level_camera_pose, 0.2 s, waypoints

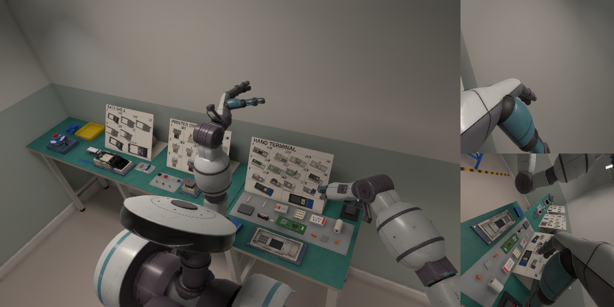R 306 991 820, 25 87 42, -87 2 49, 119, tips 21 -14 152, 30 130 154, 6 130 155. L 6 598 1046, 94 -10 33, 33 -3 -94, 119, tips 21 14 152, 30 -130 154, 6 -130 154. Base. Camera 1259, -9 64 76, 99 13 0
R577748455525587542413502549119t500500500i500500500m500500500 L501649512594490533533497406119t500500500i500500500m500500500 B500500500

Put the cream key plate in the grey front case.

R575748456523588542413500549119 L502650511
